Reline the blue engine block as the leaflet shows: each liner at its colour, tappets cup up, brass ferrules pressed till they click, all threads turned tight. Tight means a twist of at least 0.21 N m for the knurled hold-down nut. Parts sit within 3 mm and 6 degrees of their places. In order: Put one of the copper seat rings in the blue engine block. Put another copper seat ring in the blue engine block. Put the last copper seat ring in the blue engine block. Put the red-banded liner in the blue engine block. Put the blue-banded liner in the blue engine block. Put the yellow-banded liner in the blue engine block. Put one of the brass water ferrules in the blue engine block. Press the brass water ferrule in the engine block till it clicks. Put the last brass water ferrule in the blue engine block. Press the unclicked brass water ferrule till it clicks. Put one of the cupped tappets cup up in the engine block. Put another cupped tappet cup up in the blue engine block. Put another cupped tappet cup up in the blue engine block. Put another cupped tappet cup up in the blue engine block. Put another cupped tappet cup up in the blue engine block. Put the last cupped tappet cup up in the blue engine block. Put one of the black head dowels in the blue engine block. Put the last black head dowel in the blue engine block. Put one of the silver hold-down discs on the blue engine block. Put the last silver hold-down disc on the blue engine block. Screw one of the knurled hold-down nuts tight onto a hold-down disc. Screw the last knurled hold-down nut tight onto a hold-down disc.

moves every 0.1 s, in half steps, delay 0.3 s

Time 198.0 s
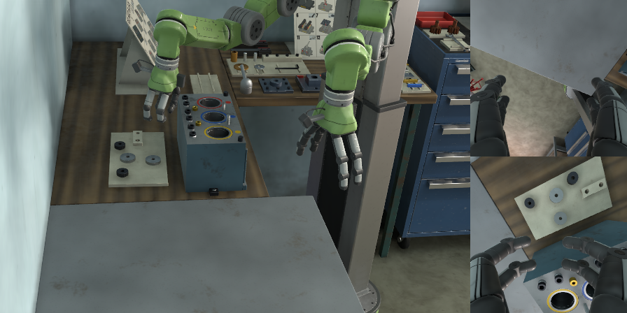C531 R460711652490599504529499596044t518467634i518527630m482527630r482473630e515664708 L560682554500600500448500586126t518574647i518426647m482426647r482574647e583644623

R455552528496508498500t500498500i500501500m500501500r500499500
R459554529497508497500t500503498i500497499m500497499r500503499
R464556528497508497500t500501499i500505501m500504501r500495501
R465558527497506497500i500503501m500503501r500497501
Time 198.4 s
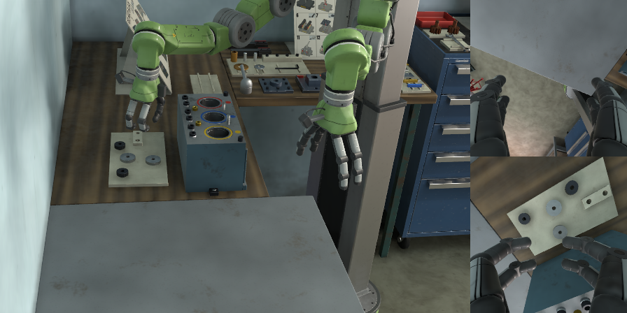C531 R449722657494600503534499594038t518470632i518524630m482525629r482476629e509666708 L560682554500600500448500586126t518574647i518426647m482426647r482574647e583644623

R470558526497506497500
R474558525496508498500
R480556523496508498500
R487550516
